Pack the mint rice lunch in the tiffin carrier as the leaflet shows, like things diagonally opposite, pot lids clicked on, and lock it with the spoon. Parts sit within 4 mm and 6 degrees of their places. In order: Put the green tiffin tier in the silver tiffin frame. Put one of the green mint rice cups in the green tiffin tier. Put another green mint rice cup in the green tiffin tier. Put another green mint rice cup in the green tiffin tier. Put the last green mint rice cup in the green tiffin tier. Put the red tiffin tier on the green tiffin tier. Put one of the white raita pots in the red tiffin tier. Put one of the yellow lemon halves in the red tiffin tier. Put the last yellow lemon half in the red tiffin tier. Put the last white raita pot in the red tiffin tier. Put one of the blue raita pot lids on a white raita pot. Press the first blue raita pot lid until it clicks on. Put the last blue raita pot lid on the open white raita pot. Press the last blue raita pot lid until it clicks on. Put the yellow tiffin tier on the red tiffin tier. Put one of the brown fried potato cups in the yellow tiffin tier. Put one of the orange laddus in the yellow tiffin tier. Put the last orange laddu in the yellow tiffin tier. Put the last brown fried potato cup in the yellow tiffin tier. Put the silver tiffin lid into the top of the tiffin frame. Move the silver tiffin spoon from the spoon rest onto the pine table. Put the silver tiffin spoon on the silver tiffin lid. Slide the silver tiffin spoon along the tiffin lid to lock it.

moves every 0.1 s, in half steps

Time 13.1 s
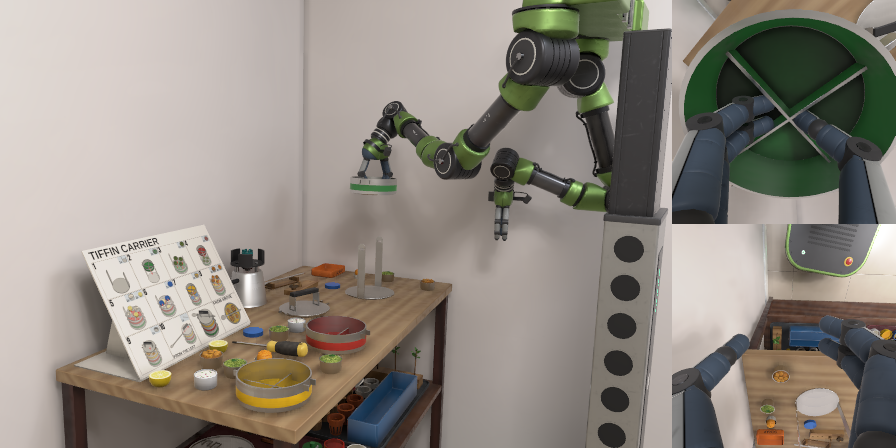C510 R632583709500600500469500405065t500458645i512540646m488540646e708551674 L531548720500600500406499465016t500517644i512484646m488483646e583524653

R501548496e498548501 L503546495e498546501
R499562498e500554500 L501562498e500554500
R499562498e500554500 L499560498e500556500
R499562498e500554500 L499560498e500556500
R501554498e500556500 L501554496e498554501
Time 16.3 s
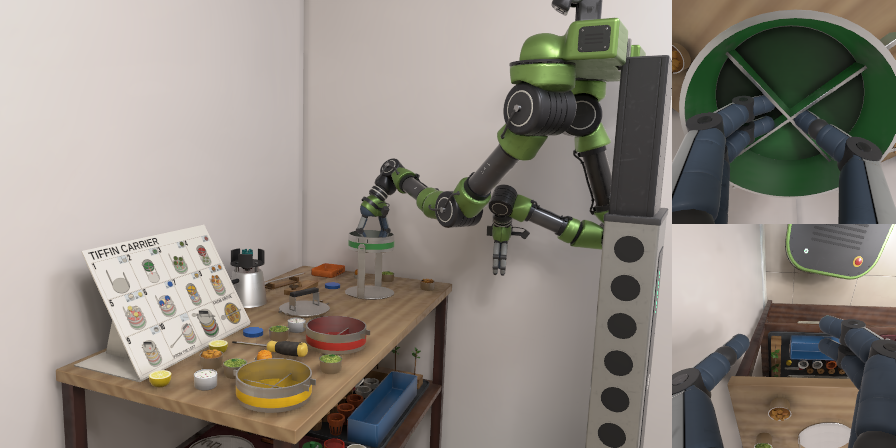C510 R633611709500600500469500405065t500458645i512540646m488540646e708579674 L531595720500600501406500465016t500517645i512484646m488484646e585557649

L501568498
L501584496
L501596498
L501608498
L501608498
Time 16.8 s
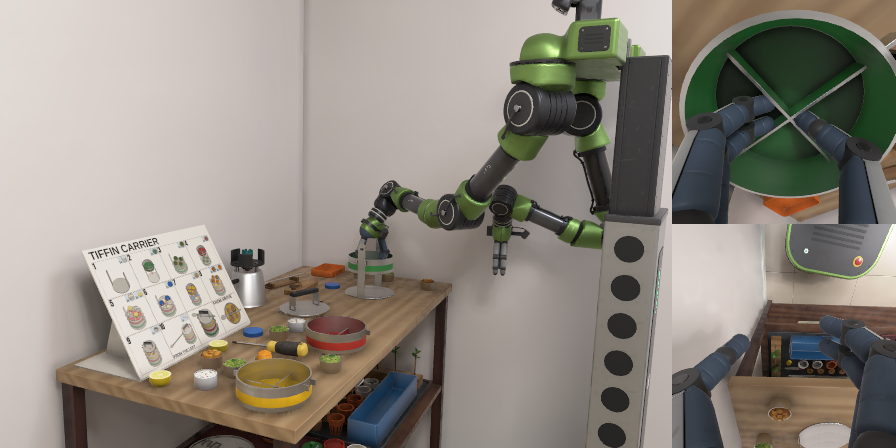C510 R633611709500600500469500405065t500458645i512540646m488540646e708579674 L531614720500600500406500465016t500517645i512484646m488484646e586558648

L501596496
L501580496
L501560498
L501544498t500490497i500507498m500508497
L501524498t500497499i500502499m500503499
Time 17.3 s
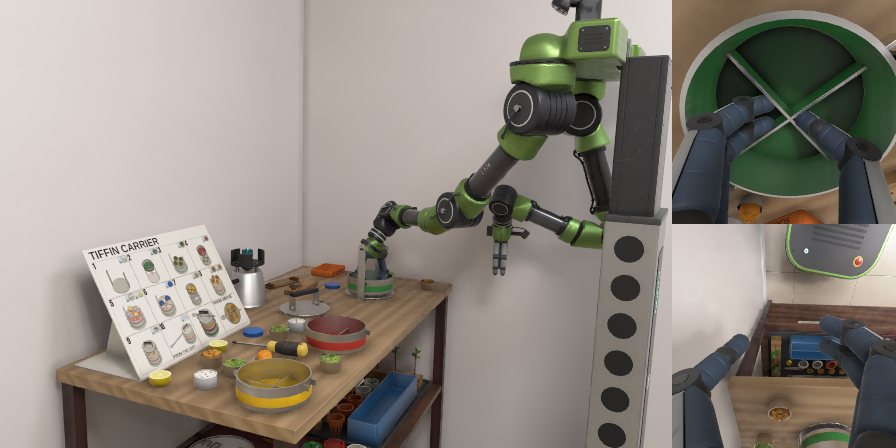C510 R633611709500600500469500405065t500458645i512540646m488540646e708579674 L531629720500600501406500465017t500518645i512484646m488484646e585557649

Lt500501500i500499500m500499500
Lt500502500i500498500m500498500
Lt500503500i500497500m500497500
Lt500504500i500496500m500496500
Lt500506500i500494500m500493500
L501500498m500495500
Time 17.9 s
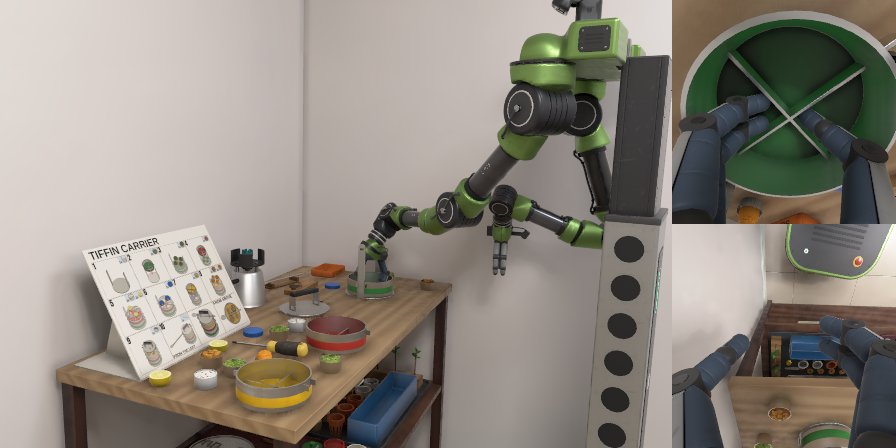C510 R633611709500600500469500405065t500458645i512540646m488540646e708579674 L531630720500600501406500465030t500524645i512478646m488477646e585557649

hold
hold
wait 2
R480502508501498502500 L501474498
R458506521501494504500 L501450498
R428510538502492506500 L499424498
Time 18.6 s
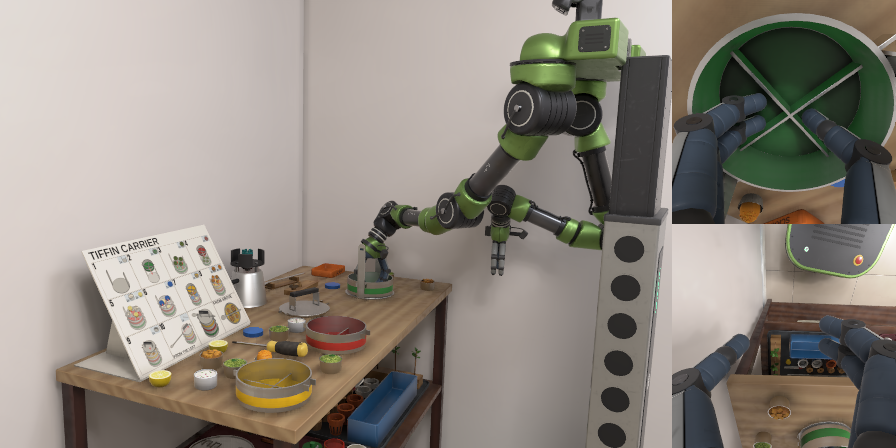C510 R630611710499600500470500405065t500458645i512540646m488540646e706580674 L531627720500600501406500465033t500526645i512476646m488475646e585558648

R407510551502488508500 L499412496
R393512560502488508500 L494394495
R387510561502486508500 L491382492t500505500i500495500m500495500
R385510562502484508500 L483370484501498502500t500513500i500486500m500487500
R382510561503484510500 L472368475t500515500i500484500m500485500
